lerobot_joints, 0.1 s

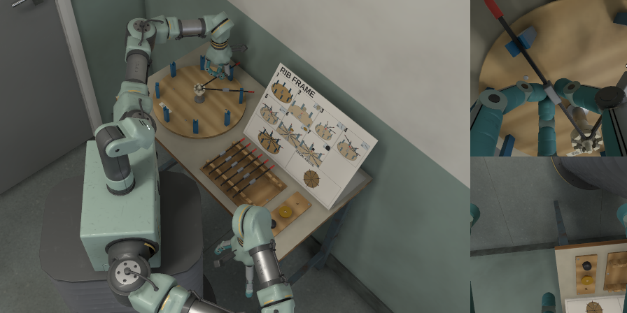R joints 93 35 -71 135 -119 128 147, 327 -131 225, 0 0 -100, 0 100 0, 142, tips 0 -82 147, 71 41 147, -71 41 147. L joints 61 93 -72 79 -115 94 -96, 316 680 81, 0 0 -100, 60 -80 0, 8, tips 0 16 147, 7 -7 144, -7 -7 144. Torso joints 324. Base. Camera 189 -698 1592, 9 55 -83, 100 -9 4
{"right_j1.pos": 93.0, "right_j2.pos": 34.9, "right_j3.pos": -71.2, "right_j4.pos": 135.4, "right_j5.pos": -119.5, "right_j6.pos": 128.4, "right_j7.pos": 146.8, "right_grip.pos": 100, "right_thumb_x.pos": 0.0, "right_thumb_y.pos": -81.8, "right_thumb_z.pos": 146.7, "right_index_x.pos": 70.7, "right_index_y.pos": 40.8, "right_index_z.pos": 146.7, "right_middle_x.pos": -70.7, "right_middle_y.pos": 40.8, "right_middle_z.pos": 146.7, "left_j1.pos": 60.5, "left_j2.pos": 92.6, "left_j3.pos": -71.9, "left_j4.pos": 78.6, "left_j5.pos": -114.9, "left_j6.pos": 94.4, "left_j7.pos": -95.7, "left_grip.pos": 5, "left_thumb_x.pos": 0.0, "left_thumb_y.pos": 15.5, "left_thumb_z.pos": 146.5, "left_index_x.pos": 7.2, "left_index_y.pos": -7.1, "left_index_z.pos": 144.0, "left_middle_x.pos": -7.4, "left_middle_y.pos": -6.8, "left_middle_z.pos": 144.1, "t1.pos": 324.4, "forward.pos": 0.0, "left.pos": 0.0, "turn_left.pos": 0.0}

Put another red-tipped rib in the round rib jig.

{"right_j1.pos": 93.0, "right_j2.pos": 34.9, "right_j3.pos": -71.2, "right_j4.pos": 135.4, "right_j5.pos": -119.5, "right_j6.pos": 128.4, "right_j7.pos": 146.8, "right_grip.pos": 100, "right_thumb_x.pos": 0.0, "right_thumb_y.pos": -81.8, "right_thumb_z.pos": 146.7, "right_index_x.pos": 70.7, "right_index_y.pos": 40.8, "right_index_z.pos": 146.8, "right_middle_x.pos": -70.7, "right_middle_y.pos": 40.8, "right_middle_z.pos": 146.8, "left_j1.pos": 60.6, "left_j2.pos": 92.5, "left_j3.pos": -71.9, "left_j4.pos": 78.6, "left_j5.pos": -114.9, "left_j6.pos": 94.4, "left_j7.pos": -95.7, "left_grip.pos": 9, "left_thumb_x.pos": 0.0, "left_thumb_y.pos": 18.0, "left_thumb_z.pos": 146.5, "left_index_x.pos": 10.7, "left_index_y.pos": -8.5, "left_index_z.pos": 143.9, "left_middle_x.pos": -10.9, "left_middle_y.pos": -8.3, "left_middle_z.pos": 144.0, "t1.pos": 324.4, "forward.pos": 0.0, "left.pos": -0.1, "turn_left.pos": 0.0}
